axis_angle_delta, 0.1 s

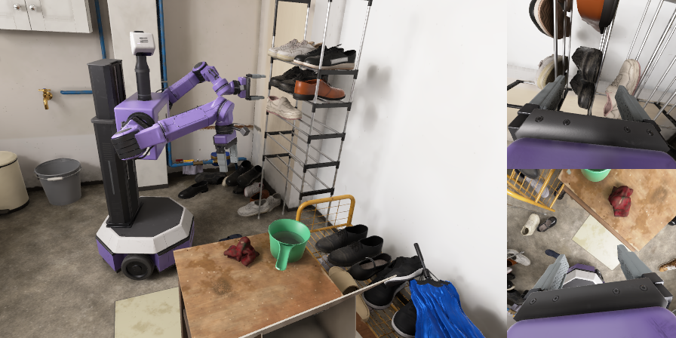R 463 -423 783, 14 -9 -99, -38 -93 3, 91. L 612 84 983, 95 31 1, 1 0 -100, 94. Base. Camera 472 -1487 1277, 7 90 -43, 100 -5 6

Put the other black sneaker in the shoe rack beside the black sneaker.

right position: 0.0 0.0 0.0
left position: -0.8 -0.3 0.0; rotation: -0.12 0.44 0.89 0.4
base: 0.0 0.0 0.0
